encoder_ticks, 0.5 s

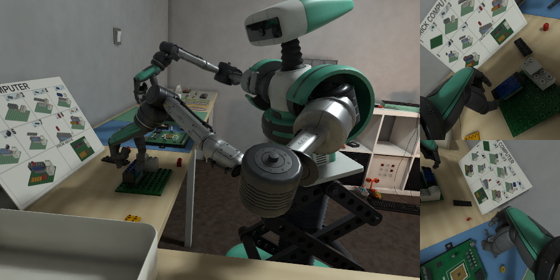R joints 109 72 -75 108 89 -71 13, 559 -266 188, -1 0 -100, 91 42 -1, 25, tips 15 19 124, 15 74 125, 6 44 74, -10 40 66, -21 39 60. L joints 80 43 -61 111 51 -78 42, 576 93 73, 0 0 -100, -95 31 0, 24, tips 15 -20 124, 15 -74 125, 6 -43 74, -10 -41 64, -21 -39 58. Torso joints 132. Base. Camera 464 778 379, -15 -94 -31, -99 14 6
3287,2870,1195,3282,3062,1244,2193,25,15,19,124,15,74,125,6,44,74,-10,40,66,-21,39,60,2956,2543,1353,3314,2625,1160,2527,24,15,-20,124,15,-74,125,6,-43,74,-10,-41,64,-21,-39,58,132,0,0,2048

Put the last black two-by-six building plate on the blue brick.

3286,2870,1194,3281,3062,1245,2193,24,15,19,124,15,75,125,7,44,73,-10,40,66,-21,39,60,2998,2488,1359,3214,2791,1236,2240,24,15,-20,125,15,-74,125,6,-44,74,-10,-40,66,-21,-39,59,132,0,0,2048
